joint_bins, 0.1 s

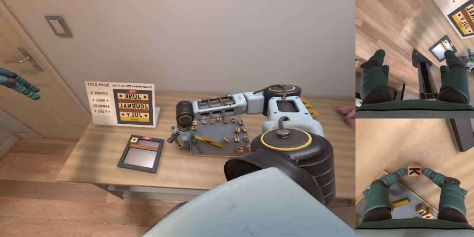R joints 51 70 -77 124 66 -78 46, 362 -258 26, 0 0 -100, 99 15 0, 32, tips 19 -24 131, 19 24 131, -19 94 114, -19 -94 114. L joints 128 18 -122 55 -51 97 -61, 564 169 382, 0 0 -100, 0 -100 0, 112, tips 19 66 131, 19 -66 131, -19 -66 131, -19 66 131. Torso joints 704. Base. Head -36 50. Camera 116 -46 600, 52 -38 -77, -59 -81 0

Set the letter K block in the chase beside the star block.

128 128 128 128 128 128 128 55 128 133 128 128 124 128 128 128 128 128 128 128 128 128 128 128 128 128 128 255 128 128 128 128 128 128 128 128 128 128 128 128 128 128 128 128 128 128
